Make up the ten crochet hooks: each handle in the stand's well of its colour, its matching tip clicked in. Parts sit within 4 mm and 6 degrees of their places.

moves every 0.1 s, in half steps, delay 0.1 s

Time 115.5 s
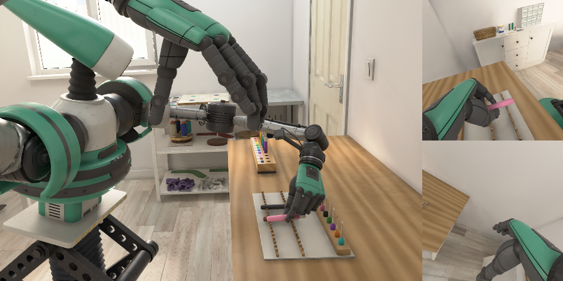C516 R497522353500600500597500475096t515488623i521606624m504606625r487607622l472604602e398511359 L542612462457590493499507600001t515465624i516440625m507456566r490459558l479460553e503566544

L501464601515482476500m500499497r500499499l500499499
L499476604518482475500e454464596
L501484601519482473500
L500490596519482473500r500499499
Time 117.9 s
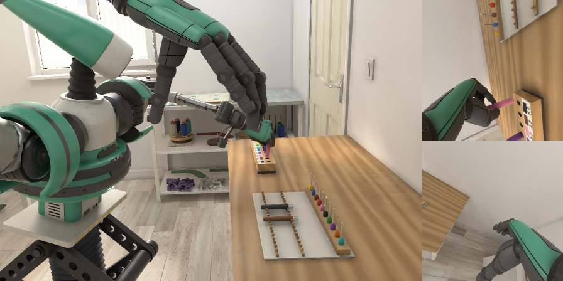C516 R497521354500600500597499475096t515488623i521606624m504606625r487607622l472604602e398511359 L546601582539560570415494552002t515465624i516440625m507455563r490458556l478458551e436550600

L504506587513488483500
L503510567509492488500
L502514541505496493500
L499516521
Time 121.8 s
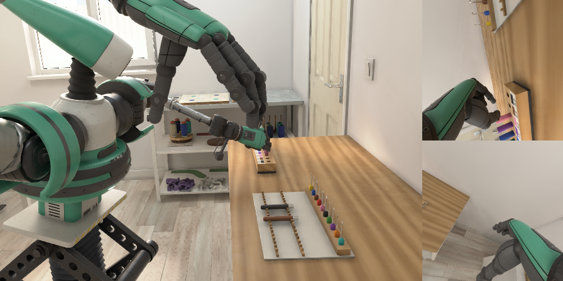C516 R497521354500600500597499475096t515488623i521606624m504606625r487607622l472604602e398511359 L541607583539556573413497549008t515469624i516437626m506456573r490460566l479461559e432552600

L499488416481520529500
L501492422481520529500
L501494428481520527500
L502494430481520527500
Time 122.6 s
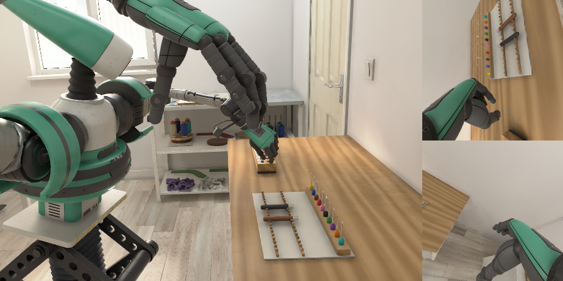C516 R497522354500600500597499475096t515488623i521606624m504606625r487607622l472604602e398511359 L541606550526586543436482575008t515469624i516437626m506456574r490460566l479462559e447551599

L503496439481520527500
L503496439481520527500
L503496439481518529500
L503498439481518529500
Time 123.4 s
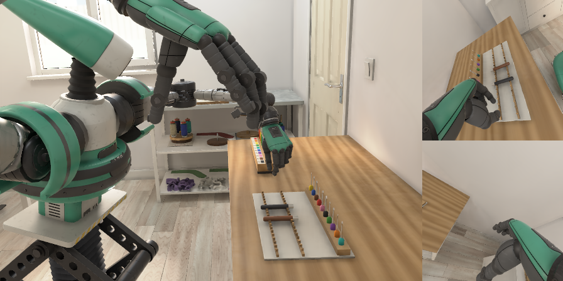C516 R497521354500600500597499475096t515488623i521606624m504606625r487607622l472604602e398511359 L541605523496599513469486594008t515469624i516437626m506456574r490460566l479462559e470553590

L504500433481518529500
L505502429481520529500
L505504425481520527500
L503506422481518527500
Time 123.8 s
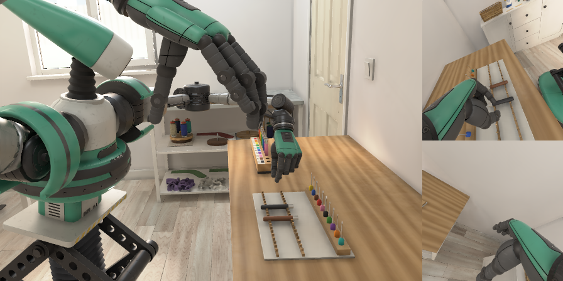C516 R497522354500600500597499475096t515488623i521606624m504606625r487607622l472604602e398511359 L542605509478598503483493598008t515469624i516437626m506456574r490460566l479462559e483555580

L503514418481518527500e557520427
L504526414482518525500e554526418
L503536422484516520500e545532421
L502546443488510515500e528532438
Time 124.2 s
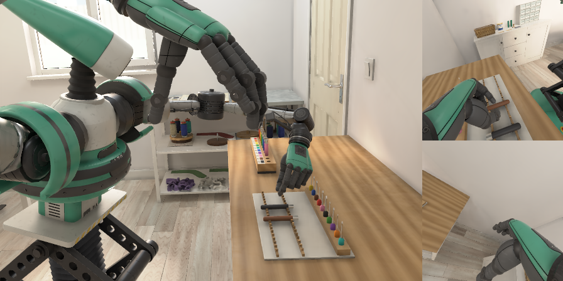C516 R497521354500600500597499475096t515488623i521606624m504606625r487607622l472604602e398511359 L542608489457590494498506600008t515469624i516437626m506456574r490460566l479462559e496560565

L501546468495504509500
L500536489
L498524499
L499514502
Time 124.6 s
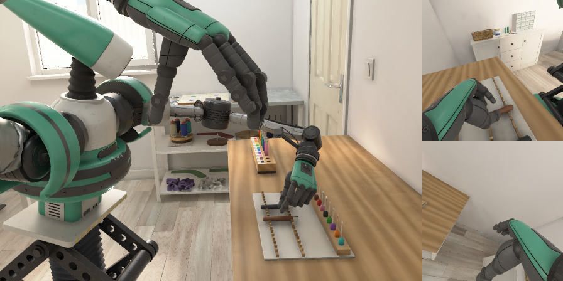C516 R497522354500600500597500475096t515488623i521606624m504606625r487607622l472604602e398511359 L542617483452587492501510600008t515469624i516437626m506456574r490460566l479462559e500565555

L500506500
hold
hold
hold
L502510501500502500500
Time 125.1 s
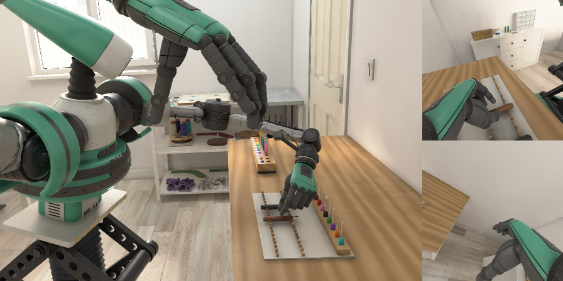C516 R497522354500600500597500475096t515488623i521606624m504606625r487607622l472604602e397511359 L542618483452588492501510600008t515469624i516437626m506456574r490460566l479462559e499566555

L502518501499502502500
L500524500
L500522500
L500516500
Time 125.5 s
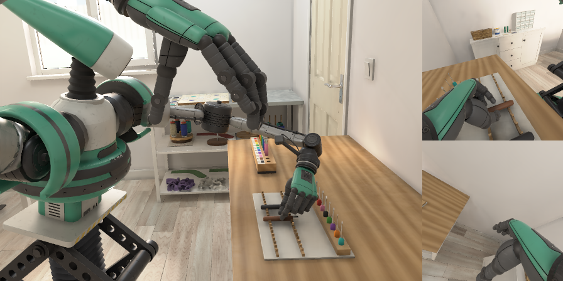C516 R497522354500600500597500475096t515488623i521606624m504606625r487607622l472604602e397511359 L542622483451587492502510599008t515469624i516437626m506456574r490460566l479462559e500568553

L500508500
hold
hold
L499500502
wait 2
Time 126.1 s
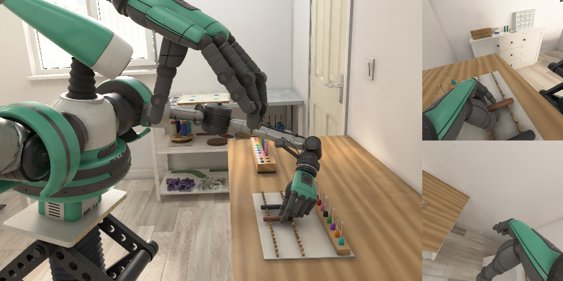C516 R497522354500600500597500475096t515488623i521606624m504606625r487607622l472604602e397511359 L542624484452587492502510599008t515469624i516437626m506456574r490460566l479462559e500569553

hold
Lt500495500i500505500
hold
Li500506500
Lt500500499i500502499
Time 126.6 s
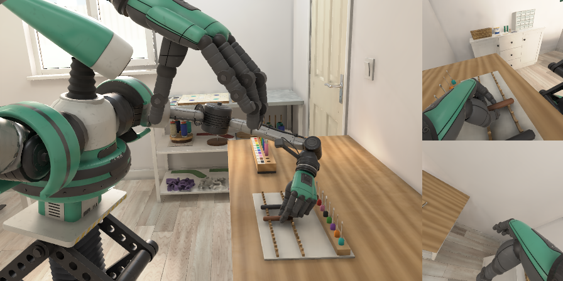C516 R497522354500600500597500475096t515488623i521606624m504606625r487607622l472604602e398511359 L542624484452587492502510599003t515466624i515439626m506456574r490460566l479462559e500569553

Lt500496499i501506498m500500499r500500499l500499500
Lt501491497i502510496m500500497r500500497l501499498
L500496500
L500488500m500500497r500500497l501500497
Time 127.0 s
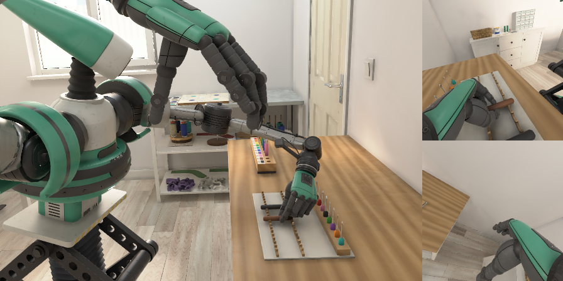C516 R497522354500600500597500475096t515488623i521606624m504606625r487607622l472604602e397511359 L542624483452587492502510599002t515465624i516441625m507456572r490460564l479461558e500569553

L499474502m500500497r500500497
L499458504m500500497l500500498
L499446515504498495500m500500497r500500497l500500498e496468528
L500436534509492486500
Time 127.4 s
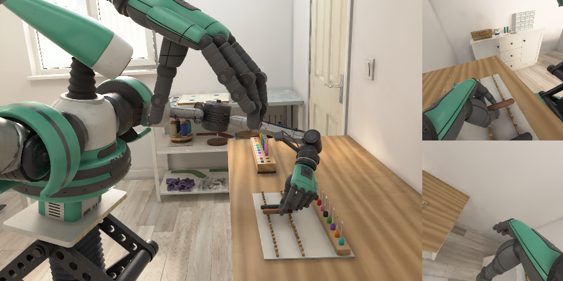C516 R497522354500600500597500475096t515488623i521606624m504606625r487607622l472604602e398511359 L542618484452587492502510600002t515466624i516441625m507456569r491460561l479461555e500567554

L500438558514486480500m500500497r499500497l500499498
L500448575518482475500
L500464581519480473500m500500497r500499498l500499498
L498474578519480473500
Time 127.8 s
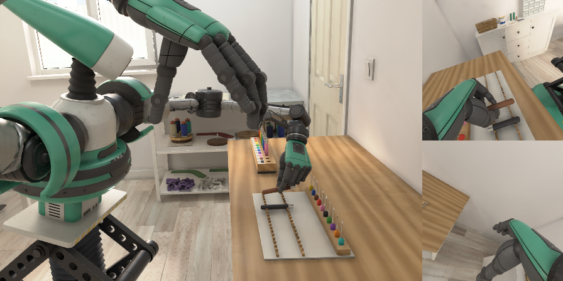C516 R497521354500600500597500475096t515488623i521606624m504606625r487607622l472604602e398511359 L543606497467594498492499600002t515466624i516441625m507456566r490460558l479460553e494559568

L500482575519482473500m500499497r500499499l500499498
L499488570519482473500
L500492568519480473500
L498494568519480473500r500499499
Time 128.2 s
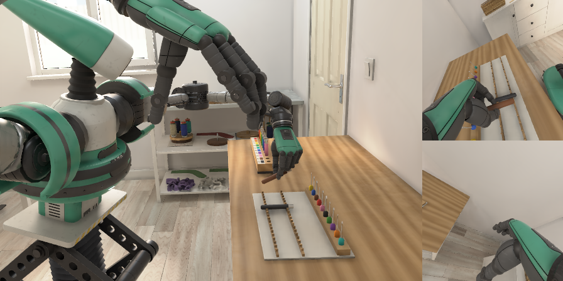C516 R497522354500600500597500475096t515488623i521606624m504606625r487607622l472604602e398511359 L543604511484599507478490597002t515466624i516441625m507455563r490459557l478459551e482554582

L499496566519482473500
L500496564519482473500
L500496562519482473500
L498498561521480474500
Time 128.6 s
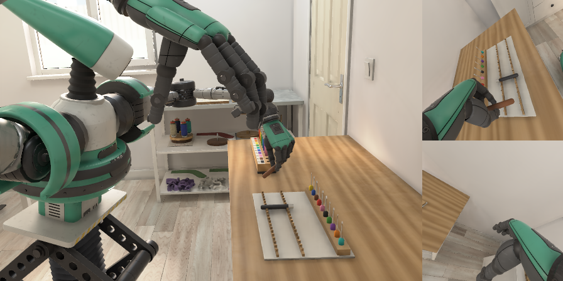C516 R497522354500600500597500475096t515488623i521606624m504606625r487607622l472604602e398511359 L544603528505598521460483590002t515466624i516441625m507455562r490458556l478459551e470553590

L498500561521480474500
L498500561519482473500
L498498561519482473500
L500498562519480471500
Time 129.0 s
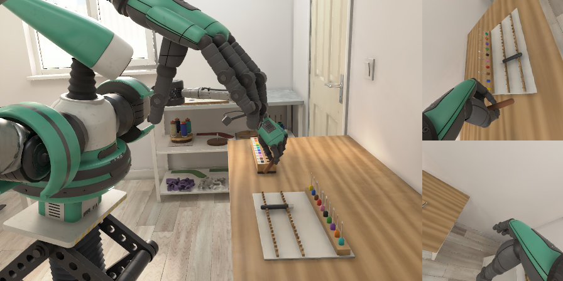C516 R497522354500600500597500475096t515488623i521606624m504606625r487607622l472604602e398511359 L544602540518592534446480582002t515466624i516441625m507455562r490458556l478459551e459552596

L500500564519480471500
L500500564519482473500
L501500566519482473500e458504510
L502500569521480472500e460506509
